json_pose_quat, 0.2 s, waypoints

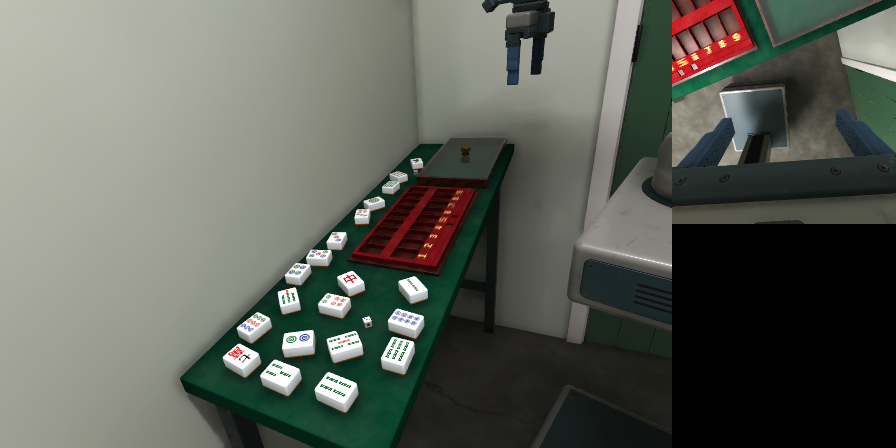R 415 -227 275, 0 0 -100, 0 -100 0, 110. Camera 52 693 421, 68 -59 -44, -70 -70 -14
{"arm": {"position": [0.415, -0.227, 0.275], "rotation": [0.000, 1.000, 0.000, 0.000], "gripper": 0.110}}

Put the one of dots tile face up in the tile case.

{"arm": {"position": [0.421, -0.221, 0.269], "rotation": [0.000, 1.000, -0.007, 0.000], "gripper": 0.070}}
